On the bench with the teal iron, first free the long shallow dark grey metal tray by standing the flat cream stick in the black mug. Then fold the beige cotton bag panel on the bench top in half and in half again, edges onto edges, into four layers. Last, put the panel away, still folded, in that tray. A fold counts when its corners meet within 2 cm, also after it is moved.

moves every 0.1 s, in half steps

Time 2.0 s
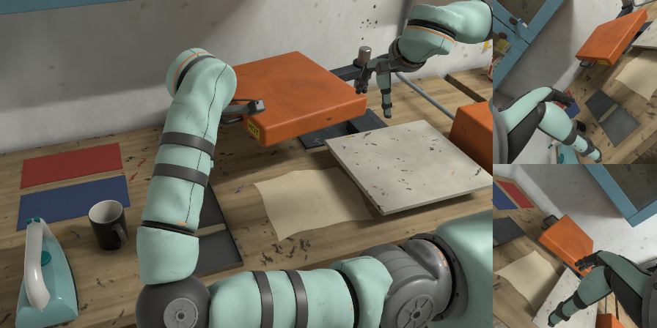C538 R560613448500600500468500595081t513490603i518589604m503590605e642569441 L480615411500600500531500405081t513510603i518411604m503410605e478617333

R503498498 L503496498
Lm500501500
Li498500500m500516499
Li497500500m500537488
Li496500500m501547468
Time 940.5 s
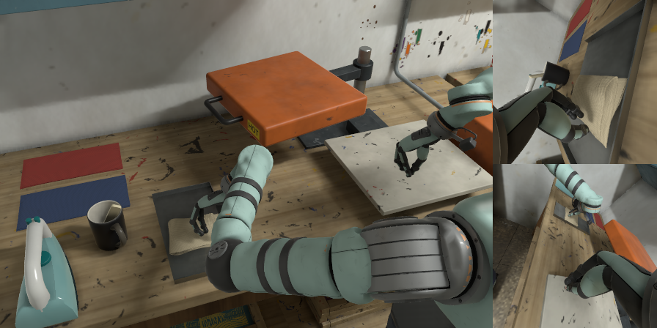C538 R590663455510599497405511528000t509536604i518540605m503543605e669575456 L475698444494594467600504493016t513477604i518453606m504444606e492656382

hold
L502496499
L502496499500500500500
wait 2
Rt500499501i500502501m500502501 L505482497503506505500t500503501i500488500m500497500e491486496
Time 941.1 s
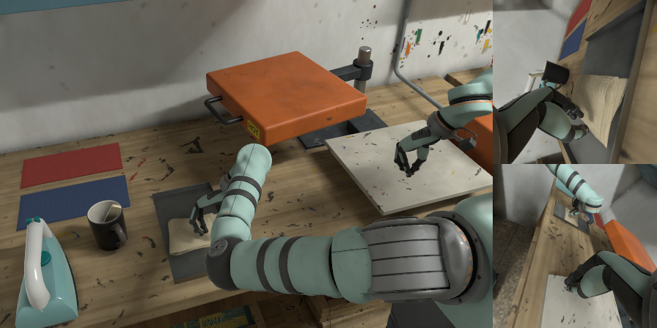C538 R590663455510599497405511528000t509536604i518540605m503543605e669575456 L475697444494594466600504494016t513477604i518453606m504444606e492655382

Rt499482503i501518503m499516503 L509466495505510509500t500509501i500483500m500491500e479474489
Rt498463501i501536502m499532502 L512460493509512511500t500514500i499479500m500486500e477474486
Rt501459499i500538500m501537499 L516458488509514511500t500517500i499480500m500483500
Ri499527498 L520458483509516511500t500518499i500481499m500482499
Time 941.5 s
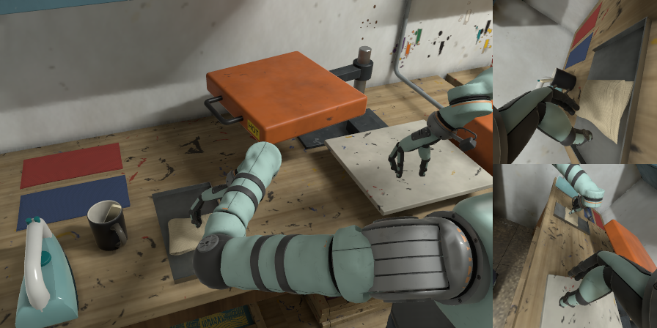C538 R590663455510599496405511528051t508506606i519568609m502571608e669575456 L477690443484595473598512485046t513490605i518431606m504431606e487649378

Rt503486498i499518497m502514498 L524462478510516513500t500517500i500486500m500484500e477470474
Rm501506499 L525464475510518513500i500490500e477468474
L525464473509518511500i500495500
Rt501500500 L527464472509518511500
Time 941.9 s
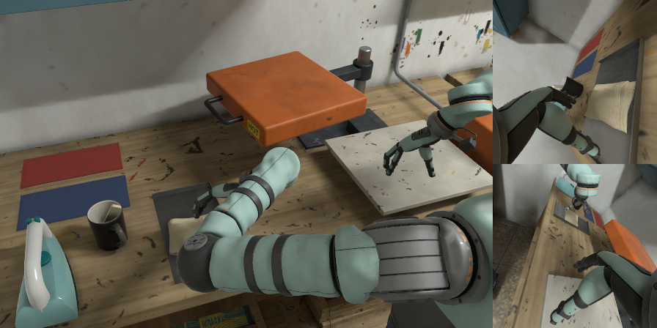C538 R590663455510599496405511528080t511493604i518585606m504586606e669575456 L482682438472595484593523473079t513506605i518415606m504415606e481643372

L528464473509518511500e482466478
Rt501500500 L528464473511518510500e486466481
Rt501500500 L527466474509518511500e489472481
L523472476508514509500
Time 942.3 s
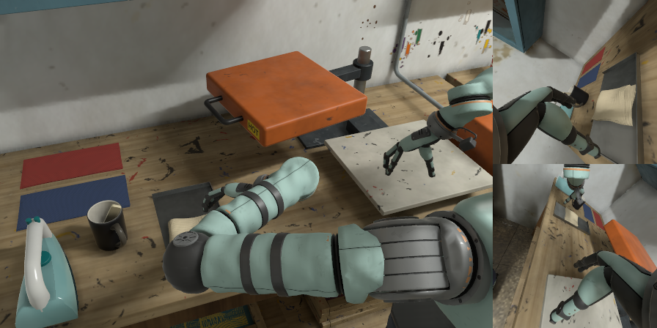C538 R590663455510599496405511528080t512493604i518585606m504586606e669575456 L488675432462592496586534462079t513506604i518415606m504415606e478635367

L517476482507510507500
L511486491502506503500
L505494497
hold
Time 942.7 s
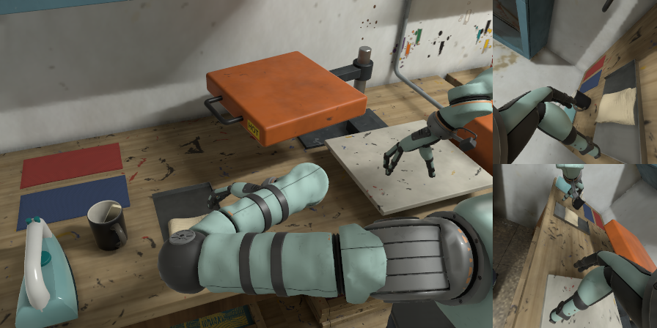C538 R590663455510599497405511528080t512493604i518585606m504586606e669575456 L490672430459591501583537458079t513506604i518415606m504415606e477633365

hold
hold
hold
hold
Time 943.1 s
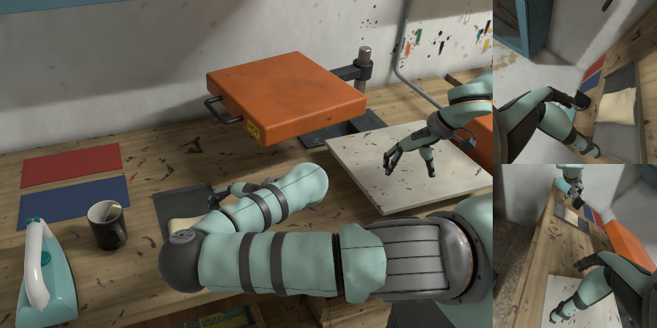C538 R590663455510599497405511528080t512493604i518585606m504586606e669575456 L490672430459591501583537458079t513506604i518415606m504415606e477633365

hold
hold
hold
hold
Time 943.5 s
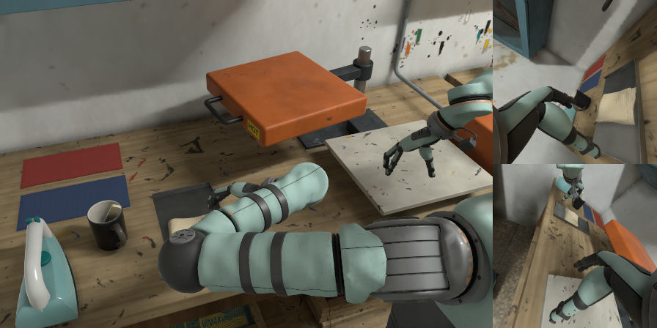C538 R590663455510599497405511528080t512493604i518585606m504586606e669575456 L490672430459591501583537458079t513506604i518415606m504415606e477633365

done
